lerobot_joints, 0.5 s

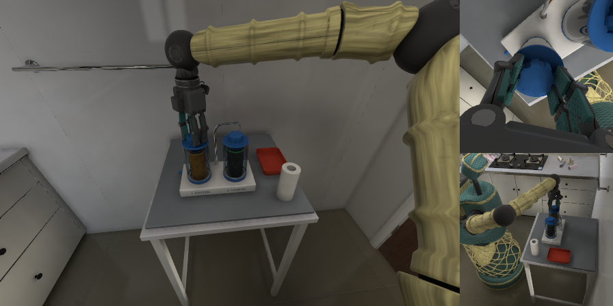R joints 129 22 73 102 -55 -83 -57, 635 62 226, 0 1 -100, -78 -63 -1, 47. Torso joints 443. Camera 137 -7 508, 81 -7 -58, -9 -100 0
{"j1.pos": 128.8, "j2.pos": 22.4, "j3.pos": 73.4, "j4.pos": 102.3, "j5.pos": -55.1, "j6.pos": -82.9, "j7.pos": -56.6, "grip.pos": 42, "t1.pos": 442.9}

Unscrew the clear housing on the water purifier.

{"j1.pos": 120.7, "j2.pos": 24.0, "j3.pos": 83.3, "j4.pos": 101.9, "j5.pos": -61.0, "j6.pos": -90.3, "j7.pos": -115.9, "grip.pos": 34, "t1.pos": 443.5}
